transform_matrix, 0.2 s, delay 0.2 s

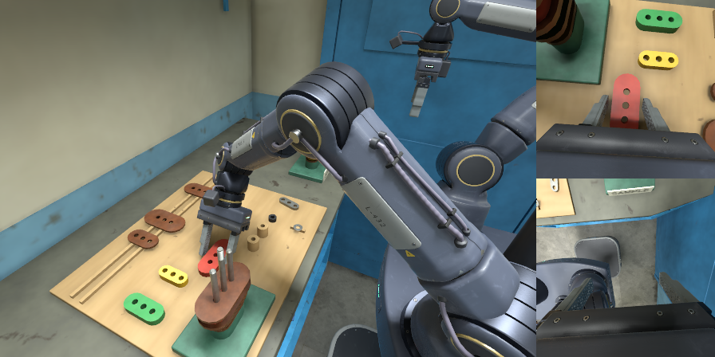R 199 -321 288, 0 0 -100, 0 -100 0, 110. L 533 154 28, 0 50 -86, 100 -1 0, 56. Base. Camera 250 502 534, 34 -76 -56, -91 -42 2
right matrix: 1.000 -0.001 -0.002 0.199 -0.001 -1.000 0.001 -0.321 -0.002 -0.001 -1.000 0.288; gripper: 0.110
left matrix: 0.010 1.000 0.000 0.533 0.864 -0.009 0.504 0.154 0.503 -0.004 -0.864 0.028; gripper: 0.056
base: 0.000 0.000 0.000

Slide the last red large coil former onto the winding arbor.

right matrix: 1.000 -0.001 -0.001 0.199 -0.001 -1.000 0.000 -0.321 -0.001 0.000 -1.000 0.288
left matrix: 0.009 1.000 0.001 0.533 0.864 -0.009 0.503 0.154 0.503 -0.004 -0.864 0.028; gripper: 0.033
